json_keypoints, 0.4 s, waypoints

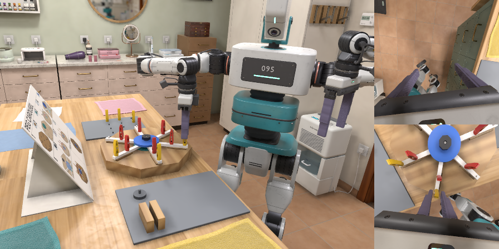R 378 -242 984, 0 0 -100, -95 -30 0, 26. L 364 248 1107, 0 0 -100, 89 -45 0, 115. Base. Camera 1314 147 1442, -86 -35 -38, -39 92 5
{"right": {"points": [378.2, -242.0, 1103.6, 399.7, -234.6, 983.5, 356.1, -248.5, 983.6]}, "left": {"points": [363.6, 248.0, 1227.4, 424.4, 218.0, 1107.6, 303.8, 278.4, 1107.2]}, "base": [0.0, 0.0, 0.000]}

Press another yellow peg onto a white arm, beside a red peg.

{"right": {"points": [378.1, -241.2, 1137.5, 399.5, -233.8, 1017.4, 355.9, -247.7, 1017.5]}, "left": {"points": [363.6, 248.0, 1227.3, 424.4, 218.0, 1107.5, 303.8, 278.4, 1107.0]}}
